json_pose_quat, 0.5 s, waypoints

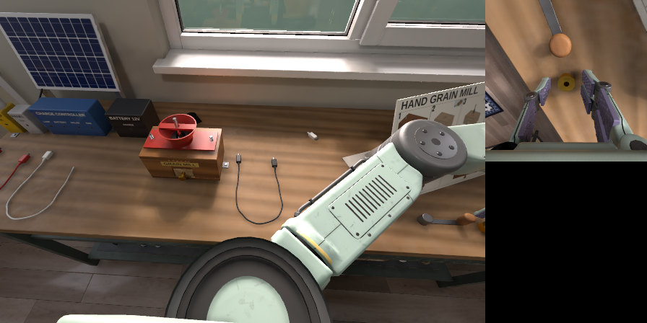R 453 -634 830, 0 0 -100, 93 -37 0, 50. Base. Camera 231 4 1341, 61 4 -79, 6 -100 0
{"arm": {"position": [0.453, -0.634, 0.830], "rotation": [0.000, -0.828, -0.561, 0.002], "gripper": 0.050}, "base": [0.000, 0.000, 0.000]}

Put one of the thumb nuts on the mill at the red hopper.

{"arm": {"position": [0.454, -0.633, 0.827], "rotation": [0.003, -0.827, -0.562, 0.000], "gripper": 0.020}}
